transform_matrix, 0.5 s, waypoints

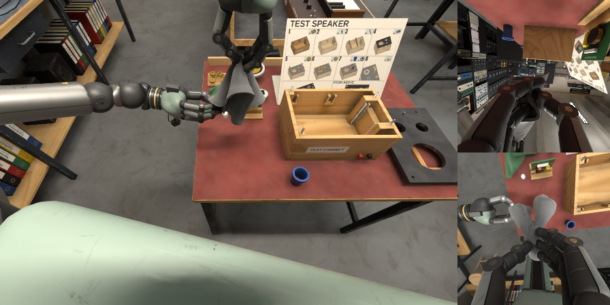R 480 77 1174, 0 3 -100, 17 -98 -3, 3, tips 0 -11 143, 23 12 147, 0 9 148, -23 12 146. L 512 149 990, 17 -97 -15, 99 17 -1, 0, tips 0 5 144, 23 8 142, 0 -11 149, -23 4 143. Base. Camera 122 19 1404, 52 12 -85, 23 -97 0
right matrix: 0.985 0.175 -0.005 0.480 0.175 -0.984 0.026 0.077 0.000 -0.026 -1.000 1.174; gripper: 0.003; thumb: 0.000 -0.011 0.143; index: 0.023 0.012 0.147; middle: 0.000 0.009 0.148; ring: -0.023 0.012 0.146
left matrix: -0.034 0.985 0.168 0.512 0.149 0.171 -0.974 0.149 -0.988 -0.008 -0.153 0.990; gripper: 0.000; thumb: 0.000 0.005 0.144; index: 0.023 0.008 0.142; middle: 0.000 -0.011 0.149; ring: -0.023 0.004 0.143
base: 0.000 0.000 0.000

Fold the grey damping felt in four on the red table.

right matrix: 0.985 0.173 -0.024 0.482 0.175 -0.976 0.129 0.064 -0.001 -0.131 -0.991 1.169; gripper: 0.000; thumb: 0.000 -0.009 0.142; index: 0.023 0.011 0.146; middle: 0.000 0.003 0.145
left matrix: -0.078 0.986 0.150 0.495 0.395 0.168 -0.903 0.192 -0.915 -0.011 -0.402 1.036; thumb: 0.000 -0.014 0.134; index: 0.023 0.009 0.141; middle: 0.000 0.007 0.141; ring: -0.023 0.008 0.141
base: 0.000 0.000 -0.001
